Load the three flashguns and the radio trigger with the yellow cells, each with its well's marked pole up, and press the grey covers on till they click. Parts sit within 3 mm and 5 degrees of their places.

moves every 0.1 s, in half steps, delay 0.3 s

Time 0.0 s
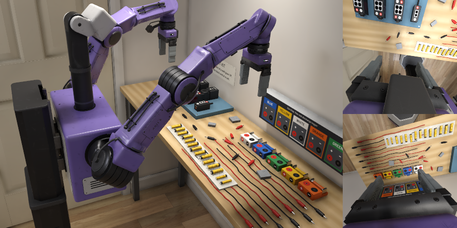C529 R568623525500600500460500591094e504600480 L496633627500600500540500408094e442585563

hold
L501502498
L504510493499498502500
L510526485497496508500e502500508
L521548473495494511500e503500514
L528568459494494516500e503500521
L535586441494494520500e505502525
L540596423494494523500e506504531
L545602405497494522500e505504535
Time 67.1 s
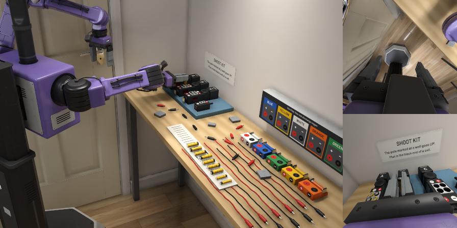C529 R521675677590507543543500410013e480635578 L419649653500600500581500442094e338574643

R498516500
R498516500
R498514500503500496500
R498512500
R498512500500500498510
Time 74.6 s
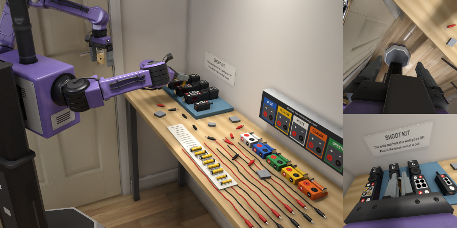C529 R520672667584536540543500410013e486627566 L419649654500600500581500442094e338574643

hold
hold
hold
R502504500
R502506500
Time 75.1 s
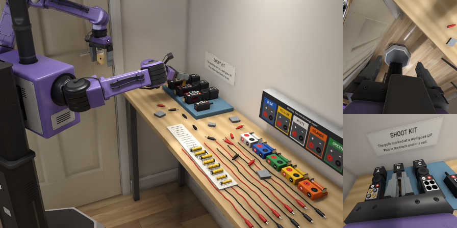C529 R521673672584536540543500410013e484628571 L419649653500600500581500442094e338574643

R504508501500500498500
R504508503503500494500
R500506500506500487500
R496504497509500481500
R493502495512500475500
R491500495512500473500
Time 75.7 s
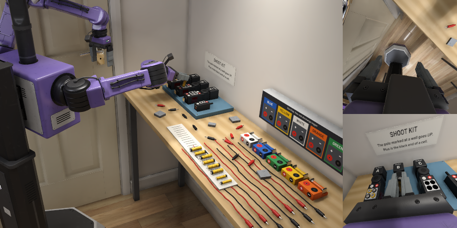C529 R521674673584535540543500410013e483629571 L419649653500600500581500442094e338574643

R489500494512500473500
R488502496512500475500
R490504497511500477500
R490506497511500481500
R492506497508500483500
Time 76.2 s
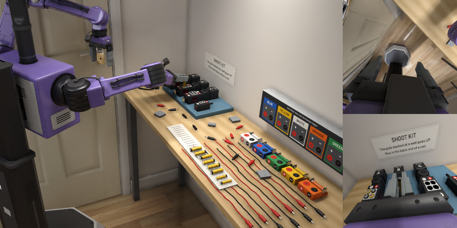C529 R520675672589519542543500410013e483630573 L419649653500600500581500442094e338574643

R494510497506500487500
R496512497503500490500
R496514499503500494500
R496514499503500496500
R498514500503500496500
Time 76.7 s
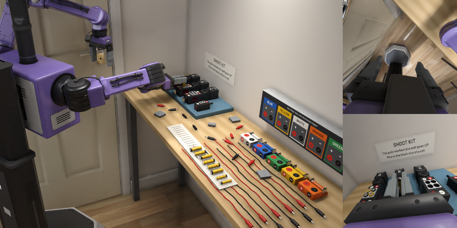C529 R519676671590505543543500410013e481632576 L419649653500600500581500442094e338574643

R498514498
R498514498503500496500
R498514498
R500512500500500498510
R500508500500500500509
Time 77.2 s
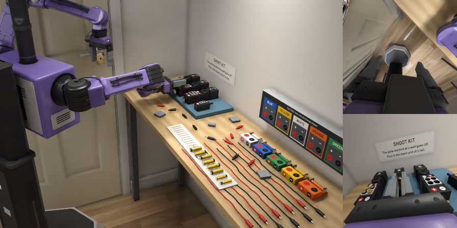C529 R518679671590501543543500410013e481634577 L419649653500600500581500442094e338574643

hold
hold
hold
hold
hold
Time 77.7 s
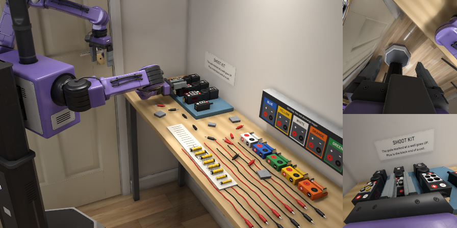C529 R518681671590500543543500410022e480635578 L419649653500600500581500442094e338574643

R501496494498500502500
R502492484497500506500
R506488458494500513500
R510486427488500525500
R514486387482500538500
R515490353477502549500
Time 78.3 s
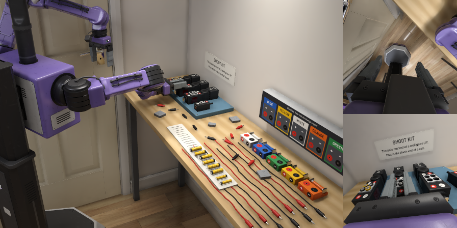C529 R518681670590501543543500410022e481634577 L419649654500600500581500442094e338574643

R514494328474502557500
R512498316473502563500
R511500312471500565500
R509502311471500565500
R509502311471500565500
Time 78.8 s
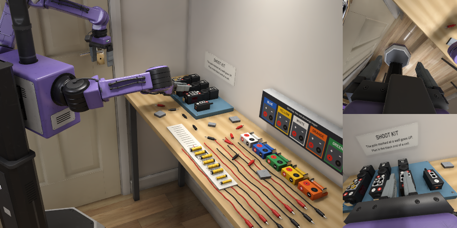C529 R521678649587528541542500409022e489627553 L419649653500600500581500442094e338574643

R506504313472500567500
R506510313472500567500
R506518313472500567500
R509532311470500566500
R511546312470500566500
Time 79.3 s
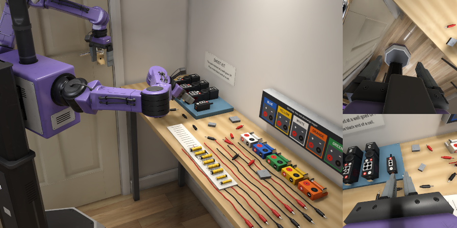C529 R523678612567568530542500409022e486631512 L419649653500600500581500442094e338574643

R516558316470502566500e455532447
R521566323471502563500
R528564346474502557500
R528556375477502547500
R525540413483500532500
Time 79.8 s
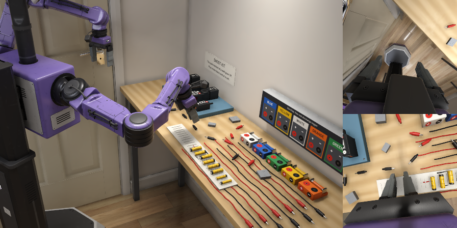C529 R526684576531594515541501409022e474645493 L419649653500600500581500442094e338574643

R516526446489500521500
R508512473
hold
hold
hold
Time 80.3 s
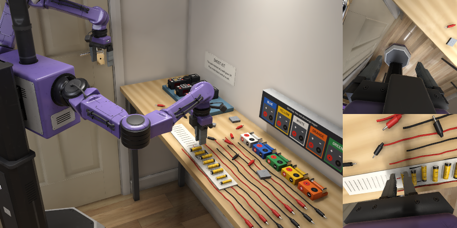C529 R531695553502600501541501409022e472644491 L419649653500600500581500442094e338574643

hold
R500514500
R500528500
R500534500
R502530500
R500520500
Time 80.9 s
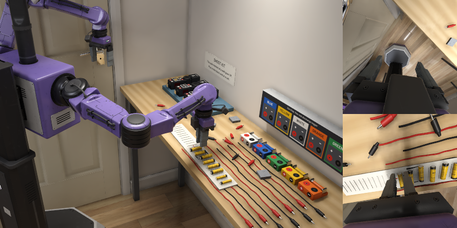C529 R531696551500600500541500409022e472644491 L419649653500600500581500442094e338574643

R500510500500498500478
hold
hold
hold
R500500500
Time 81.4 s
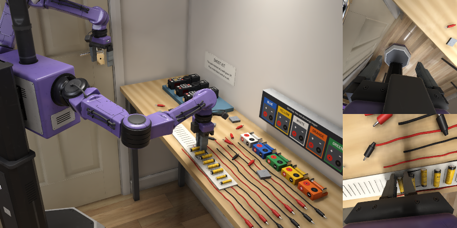C529 R531701552500600500541500409013e472644491 L419649653500600500581500442094e338574643

R500496500
R500490500500500498500
R500478502501500494500
R497466508506500489500
R493450523511500477500
R489440547517500464500
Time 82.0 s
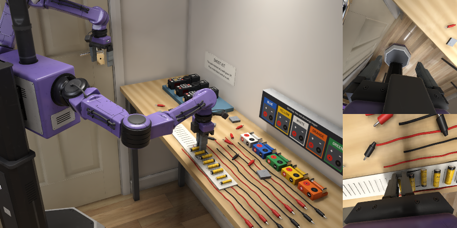C529 R531700551500600500541500409013e472644491 L419649653500600500581500442094e338574643

R484432583523500453500
R481426619526500445500
R481426649529498441500
R484426669529498439500
R487430680529498439500
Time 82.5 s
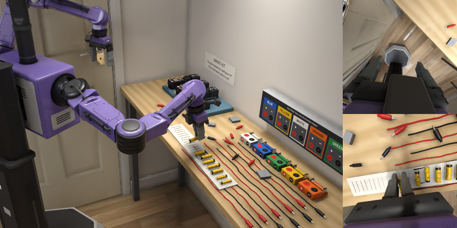C529 R530690559520597509541500409013e469647488 L419649653500600500581500442094e338574643

R486436684531498440500
R486448686531498440500
R486458686531498438500
R484470686529496439500
R484478686529496441500
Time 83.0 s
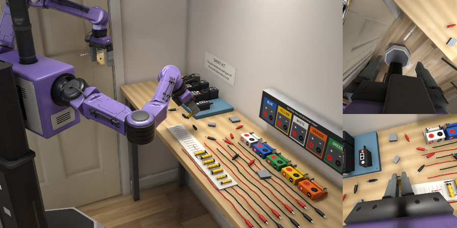C529 R527677592557578525541500409013e476643495 L419649653500600500581501442094e338574643

R483484688525496449500e544432688
R485490690520496458500e528454702
R489494692514498472500
R493498693508498483500
R496502685
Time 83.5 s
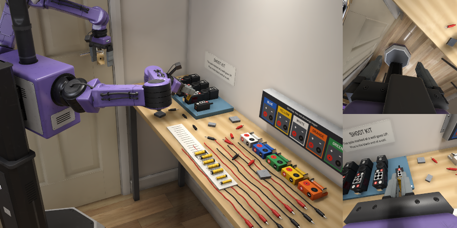C529 R525671628581546537542500409013e488627522 L419649653500600500581500442094e338574643

R498506669
R501512637
R502516603
R503514565
R505510535
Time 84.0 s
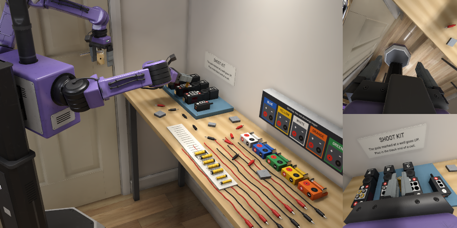C529 R524671663584536540543500410013e487623560 L419649654500600500581500442094e338574643

hold
R503502505
hold
hold
hold
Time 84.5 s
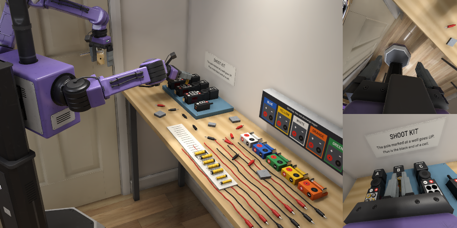C529 R525673674584536540543500410013e483627572 L419649653500600500581500442094e338574643

R502502500
R502506500
R504508501
R504508503500500498500
R502506500503500492500
R498504500508500485500
R492502497511500477500
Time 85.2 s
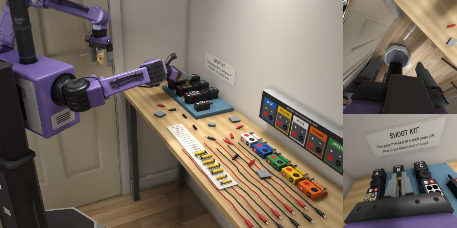C529 R525674674584536540543500410013e482627573 L419649653500600500581500442094e338574643

R491500495512500473500
R491500495512500473500
R491500495512500473500
R490504497512500475500
R490506497511500479500
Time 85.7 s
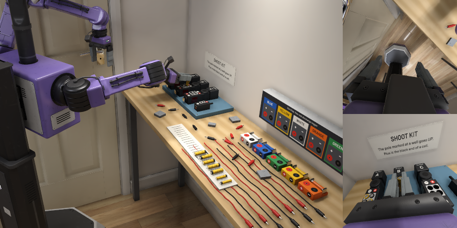C529 R524675674588523542543500410013e482629574 L419649653500600500581500442094e338574643

R492508497509500481500
R492510497508500485500
R494512497506500489500
R496512497
R496514499503500494500
